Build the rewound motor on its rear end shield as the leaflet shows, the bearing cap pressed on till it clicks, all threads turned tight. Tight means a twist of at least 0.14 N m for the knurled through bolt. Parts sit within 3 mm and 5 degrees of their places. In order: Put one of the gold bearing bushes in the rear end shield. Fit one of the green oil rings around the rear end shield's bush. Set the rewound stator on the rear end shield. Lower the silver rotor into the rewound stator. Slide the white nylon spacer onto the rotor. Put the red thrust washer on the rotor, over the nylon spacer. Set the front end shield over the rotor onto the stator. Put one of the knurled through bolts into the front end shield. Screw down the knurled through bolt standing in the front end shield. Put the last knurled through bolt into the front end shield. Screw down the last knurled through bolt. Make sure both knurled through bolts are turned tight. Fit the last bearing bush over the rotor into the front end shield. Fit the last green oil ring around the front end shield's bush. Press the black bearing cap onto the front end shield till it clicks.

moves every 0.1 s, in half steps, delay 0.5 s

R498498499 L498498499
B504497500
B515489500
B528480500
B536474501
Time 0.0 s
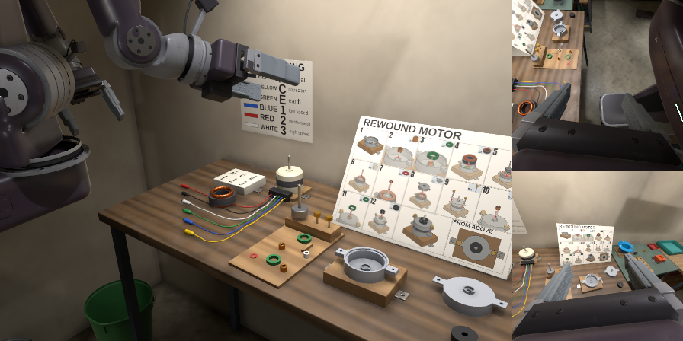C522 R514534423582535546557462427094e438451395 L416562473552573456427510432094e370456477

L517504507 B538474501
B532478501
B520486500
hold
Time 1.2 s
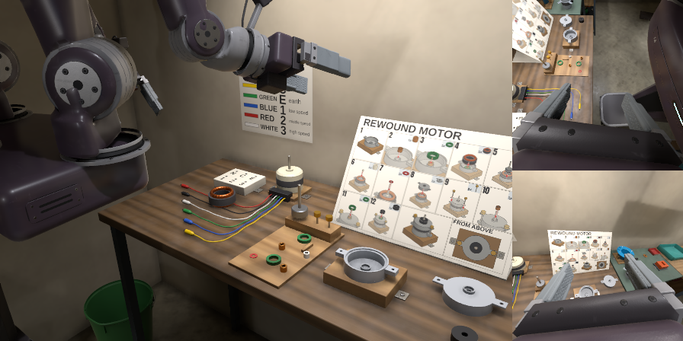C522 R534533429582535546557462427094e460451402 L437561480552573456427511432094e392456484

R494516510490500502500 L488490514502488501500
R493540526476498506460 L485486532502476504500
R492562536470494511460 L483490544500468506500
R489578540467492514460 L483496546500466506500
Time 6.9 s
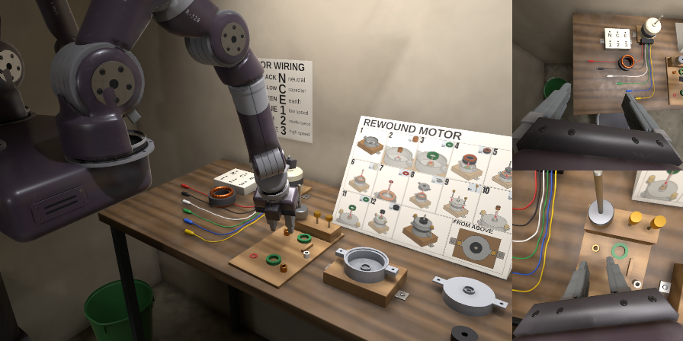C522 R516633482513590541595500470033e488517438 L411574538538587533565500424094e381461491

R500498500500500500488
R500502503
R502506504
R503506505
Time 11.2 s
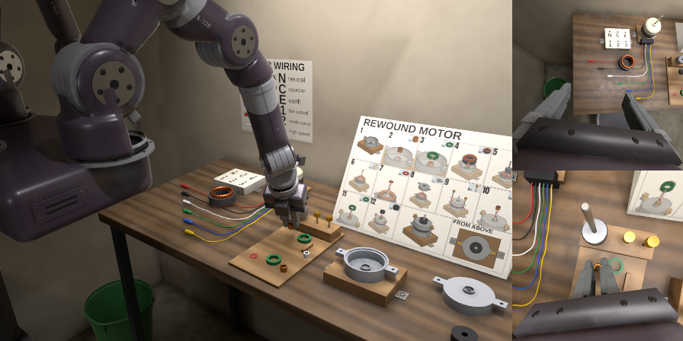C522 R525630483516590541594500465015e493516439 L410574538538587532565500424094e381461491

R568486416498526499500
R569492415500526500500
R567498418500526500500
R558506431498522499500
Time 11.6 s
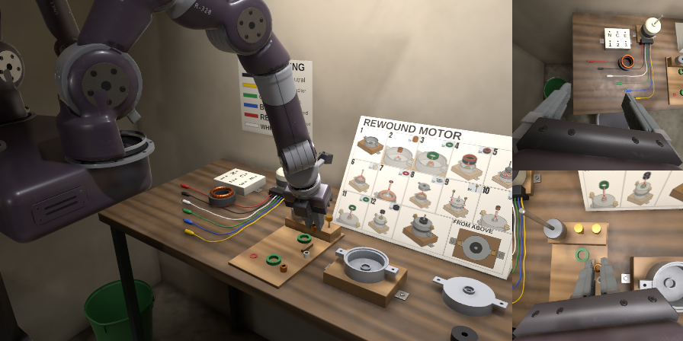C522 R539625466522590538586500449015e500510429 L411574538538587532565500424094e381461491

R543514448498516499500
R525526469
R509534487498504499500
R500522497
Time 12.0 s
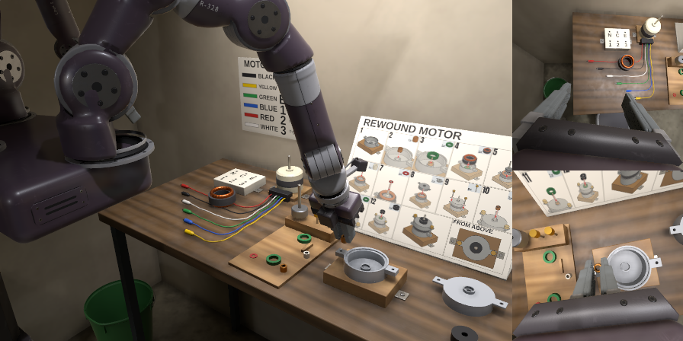C522 R553623448529590534575501434015e507509419 L411574537538587532565500424094e381461491

R497506500
hold
hold
R497500500
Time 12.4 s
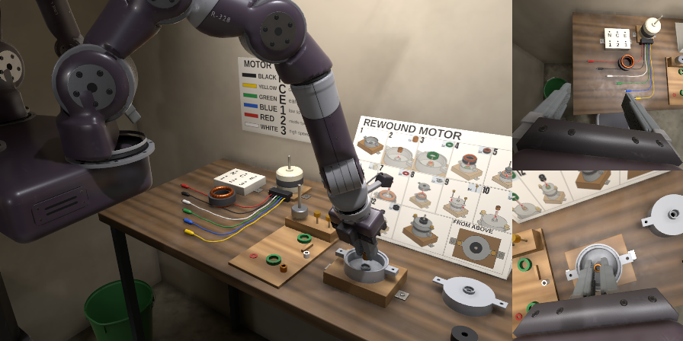C522 R559628440531590531570500429015e511513416 L411574537538587533565500424094e381461491

R497504500
R496506502
R497508500
R497510500
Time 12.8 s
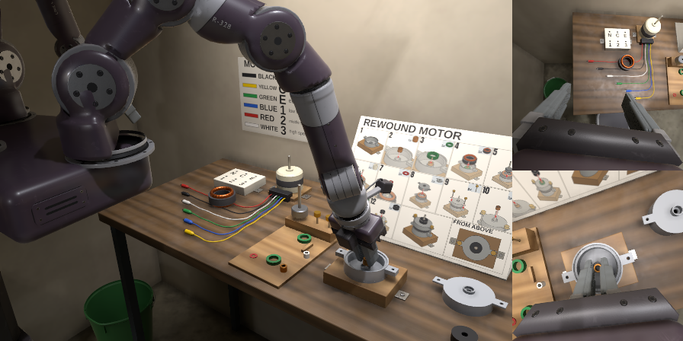C522 R559630440532590530569499428015e511516416 L411574537538587533565500424094e381461491

R498508499
R498496499
hold
hold
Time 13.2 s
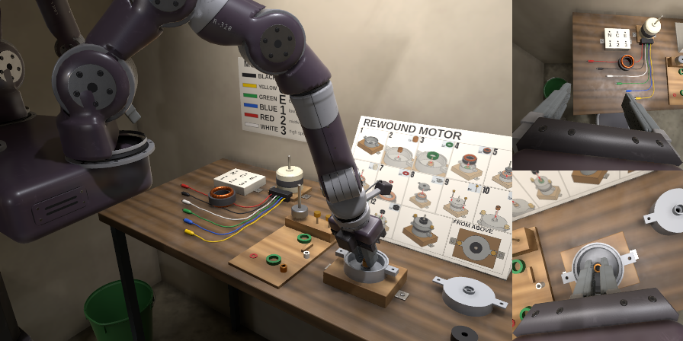C522 R559631440532590530569499428015e511517416 L411574537538587533565500424094e381461491

hold
hold
hold
hold
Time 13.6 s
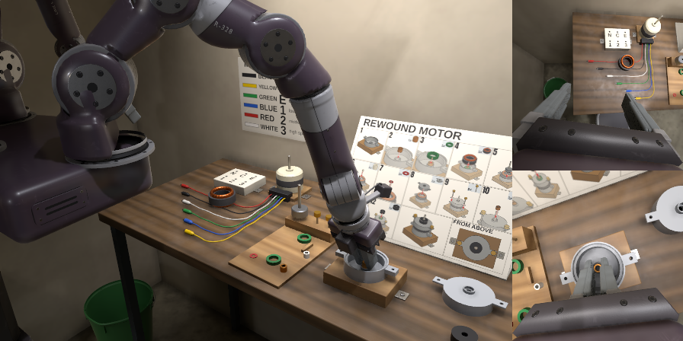C522 R559632440532590530569499428015e511518416 L411574537538587533565500424094e381461491

R497498500
R497500500
R498500499
R500498497
hold
R499498502
R497498500
hold
R498502499
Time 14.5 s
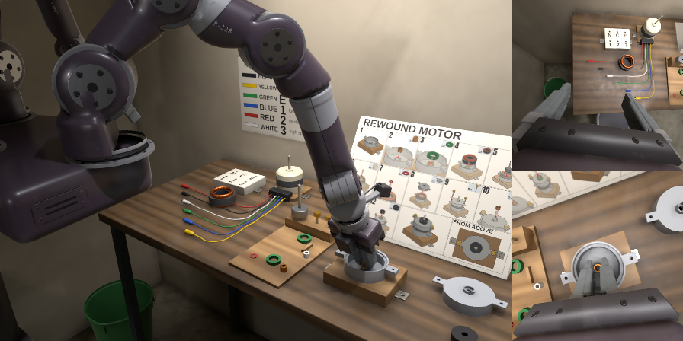C522 R559632440532590530569499428015e510518416 L411574537538587533565500424094e381461491

R498506499
hold
hold
R498502499500500500510
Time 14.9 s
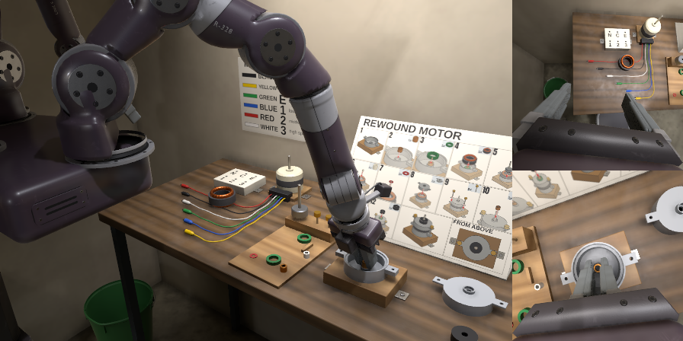C522 R559632441532590530569499428015e510518416 L411574537538587533565500424094e381461491

R498502499500500500506
hold
hold
R497492500
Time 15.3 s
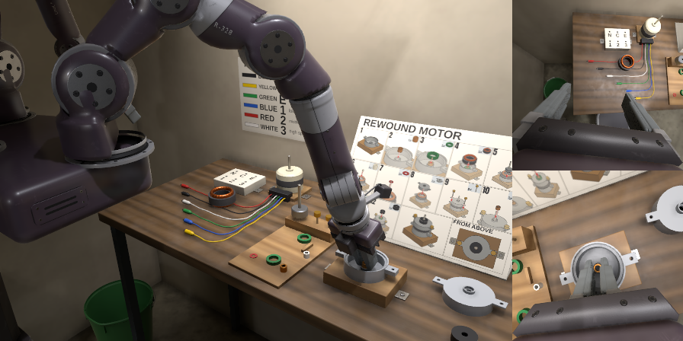C522 R559633441532590530569499428015e511519416 L411574537538587533565500424094e381461491

R498474499
R492458501500498500500
R475460507499494502500
R451472516497488503532
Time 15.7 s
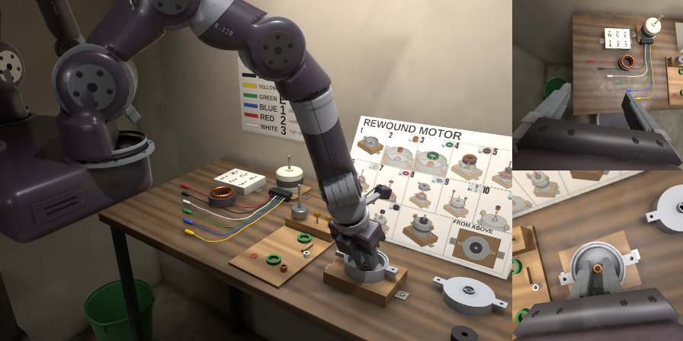C522 R559633440532590530570499428021e511519416 L411574537538587533565500424094e381461491

R427484526497482503500
R407492533496476505500
R397498535496474505500
R397504535496472505500
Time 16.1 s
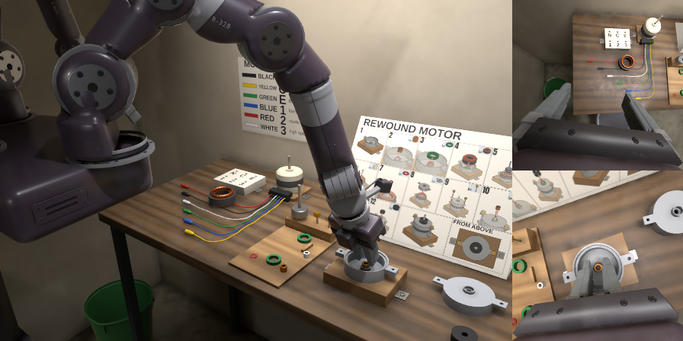C522 R558627441532590530570499429021e509513416 L411574537538587533565500424094e381461491

R399510534496472505500
R399518534496474505500
R403524532496476505500e465512531
R414530528496478505500e478516534
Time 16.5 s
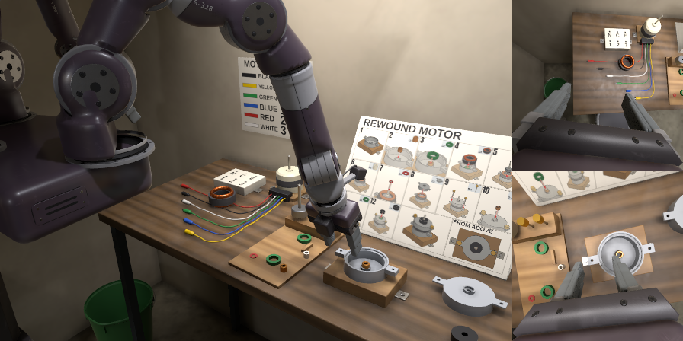C522 R542625447525591532580499440053e500508420 L411574537538587533565500424094e381461491

R438534520497484503500e491524529
R462532510499490502500e497526519
R485518502
hold
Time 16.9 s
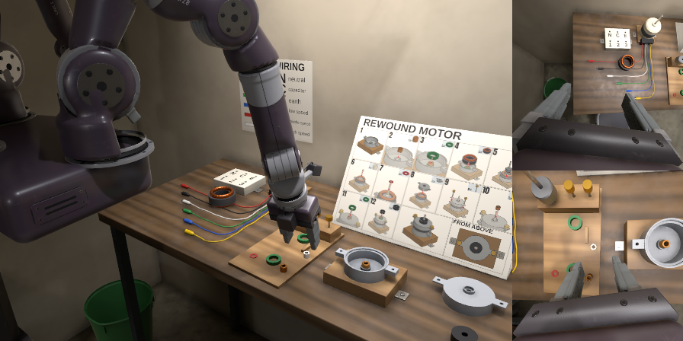C522 R523627454518593532589499454053e492508424 L411574538538587533565500424094e381461491

R498498499
hold
R500500500500500500487
R502510501
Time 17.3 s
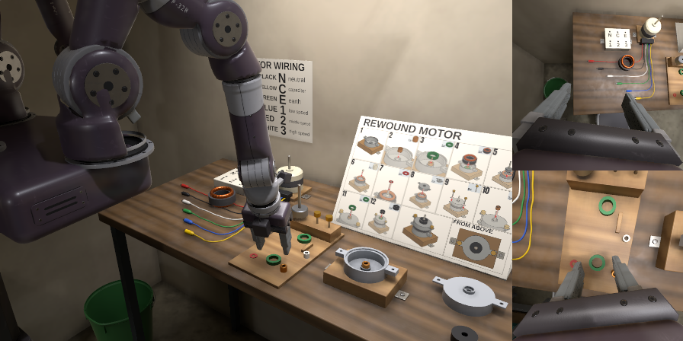C522 R510635459512594532594500465053e488513430 L411574538538587533565500424094e381461491

R502520504
R502524504e512522511
R502518504
R500512503
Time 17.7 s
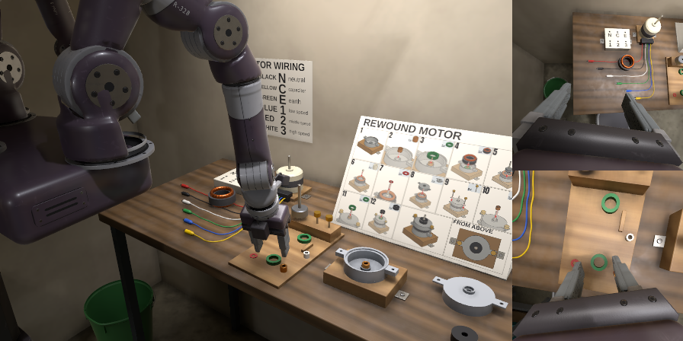C522 R509635459512594532594500465053e488514430 L411574538538587533565500424094e381461491

hold
R498500499
hold
hold
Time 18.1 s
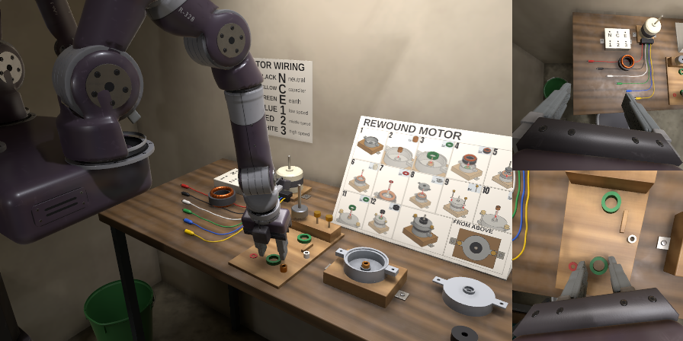C522 R510638460512594532594500465040e490517431 L411574538538587533565500424094e381461491

R500500500500500500488
hold
hold
hold
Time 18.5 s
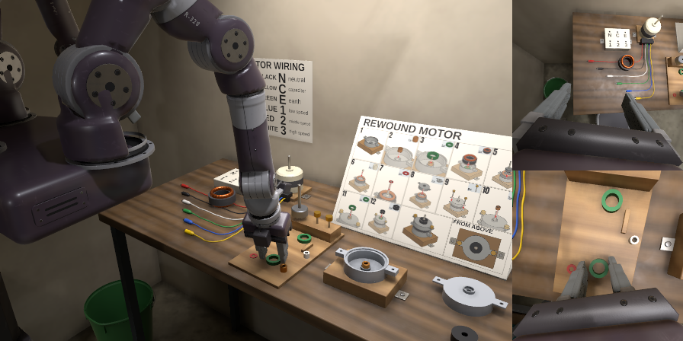C522 R510640460512594532594500465040e490519432 L411574537538587533565500424094e381461491

hold
hold
R507478495
R516458490501504498500
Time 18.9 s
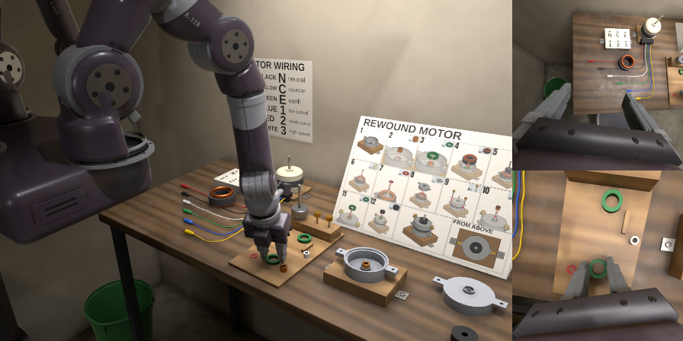C522 R510640461512594532594500465033e490519432 L411574538538587533565500424094e381461491

R540448482500512500500
R563450473500518500500
R584456467500522500500
R594464465500524500500
R600468462499526502500
R598474461500526500500
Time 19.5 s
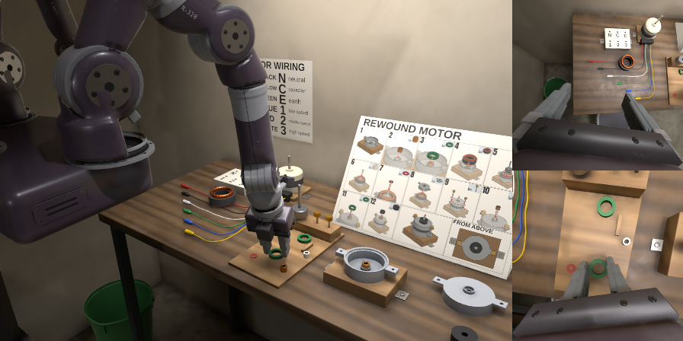C522 R515633459513594532592500462033e492512430 L411574538538587532565500424094e381461491

R599482459498526499500
R598488461498526499500
R584500467498522499500
R565512474498518499500
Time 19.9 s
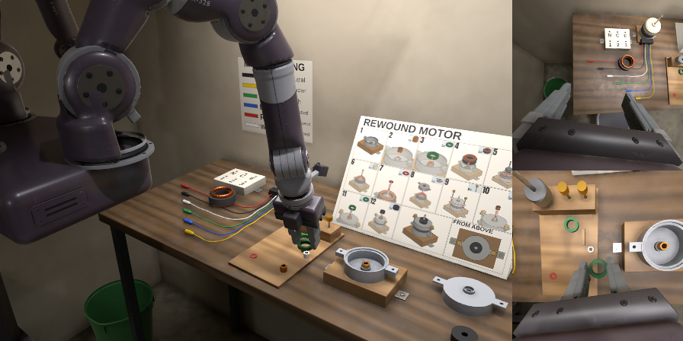C522 R531626452517594530586501449033e500507427 L411574538538587532565500424094e381461491

R540526485
R518532495501504498500
R504522498501502498500
hold
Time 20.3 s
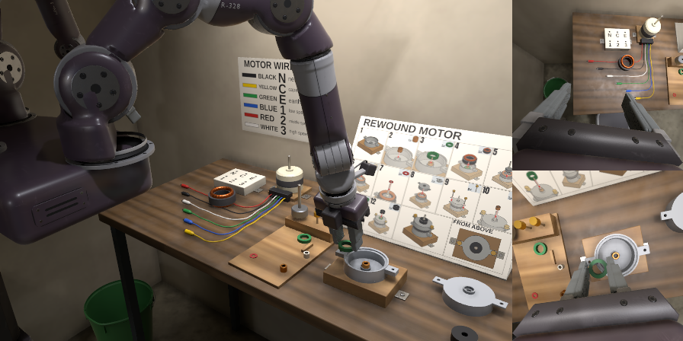C522 R554623443522594525574501432033e516505421 L411574537538587533565500424094e381461491

R497498500
hold
hold
R497500500
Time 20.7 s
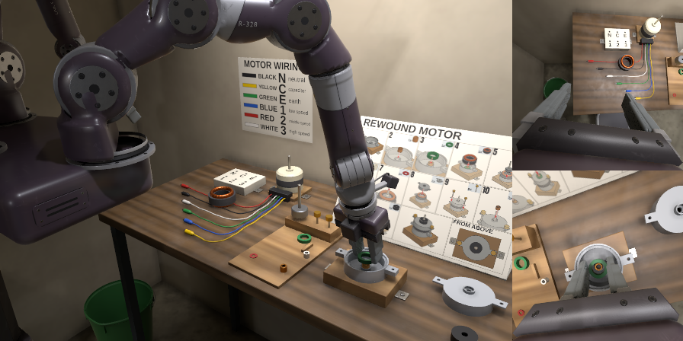C522 R559629441523594524570501429033e520511420 L411574537538587533565500424094e381461491

R494504500
R494506500
R497508500
R498510499
R498510499
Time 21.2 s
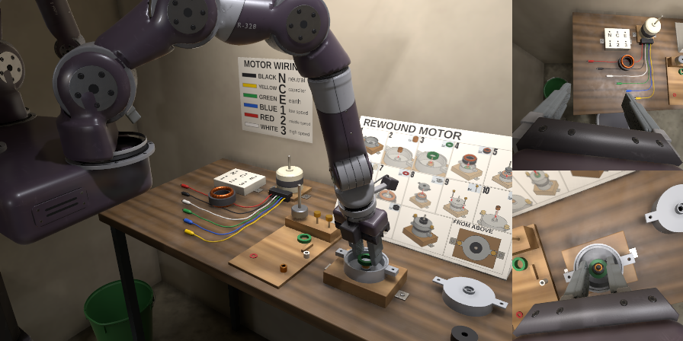C522 R559629441524594524570501429033e520511420 L411574537538587533565500424094e381461491

R498508499
R497508500
R498498499
hold
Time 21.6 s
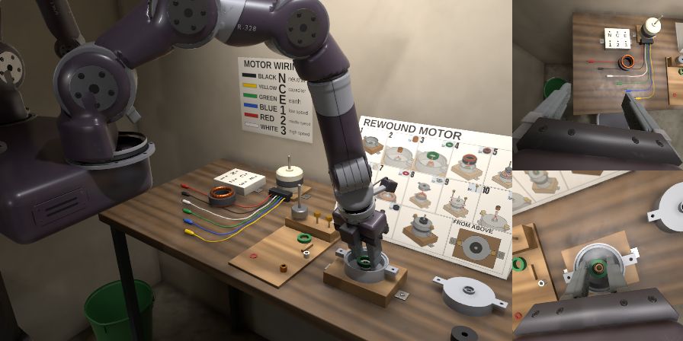C522 R559631441524594524570501429033e520513420 L411574537538587533565500424094e381461491

hold
hold
R496496499
hold
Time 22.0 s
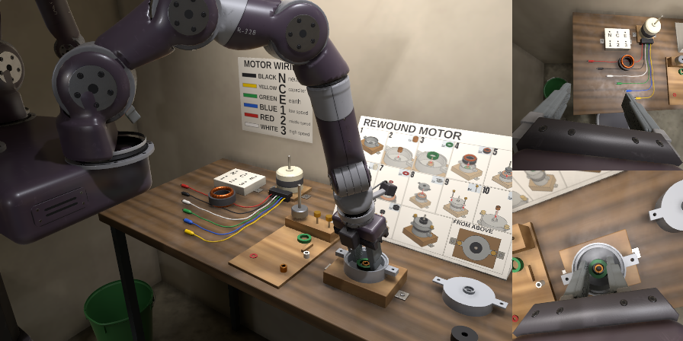C522 R559633441524594524570500429034e520514420 L410574537538587533565500424094e381461491

R497498500
R497500500
hold
R498500499
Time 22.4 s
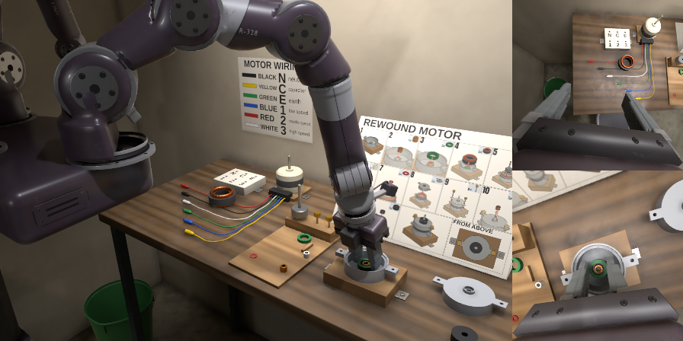C522 R559633441524594524570501429033e520514420 L411574537538587533565500424094e381461491

hold
hold
hold
hold
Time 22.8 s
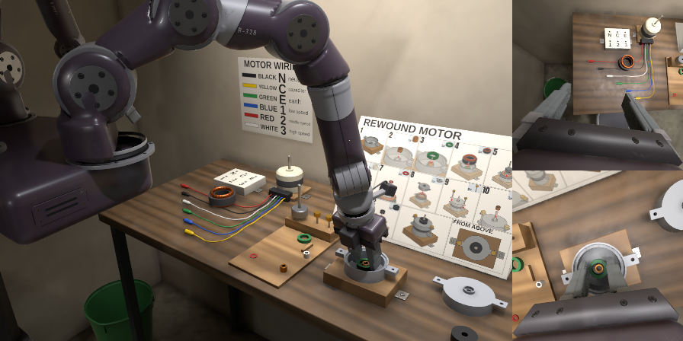C522 R559633441524594524570501429033e519514420 L411574537538587533565500424094e381461491

R497502500
R498506499
R498510499
hold
R498498499
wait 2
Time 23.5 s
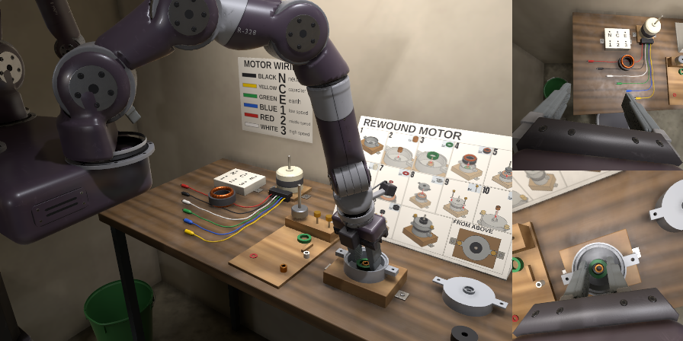C522 R559633441524594524570500429033e519514420 L410574537538587533565500424094e381461491

hold
hold
hold
hold
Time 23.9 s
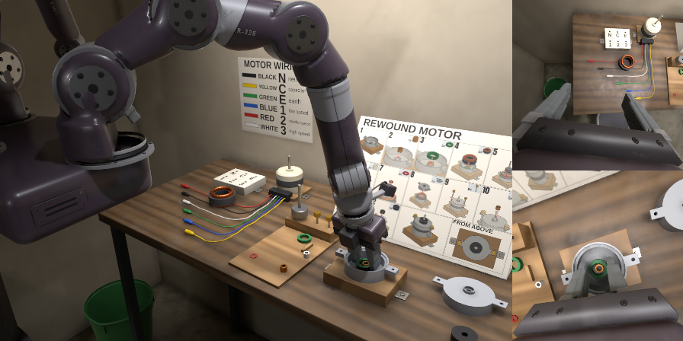C522 R559633441524594524570501429033e520514420 L411574538538587532565500424094e381461491

R498500499
R498500499
R499500502
R496500502
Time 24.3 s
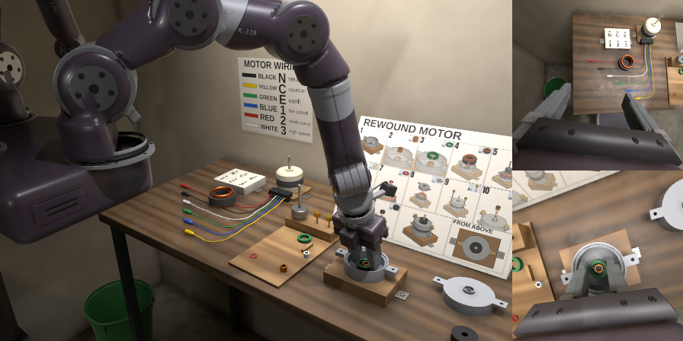C522 R559633441524594524570501429033e520514420 L411574537538587533565500424094e381461491

R493498499
R494498498
R497498497
R498500499
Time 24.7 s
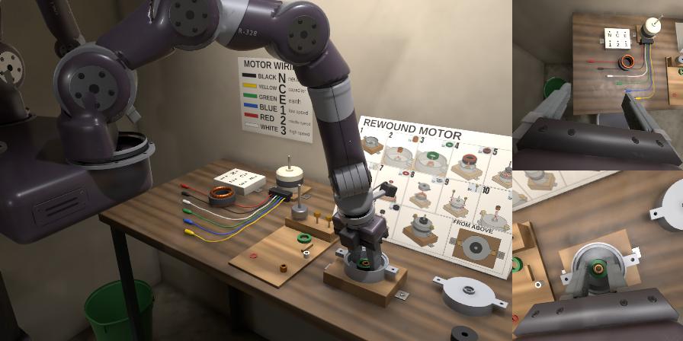C522 R559633441524594524570501429033e520515420 L411574537538587533565500424094e381461491

R497504500
R497506500
hold
hold
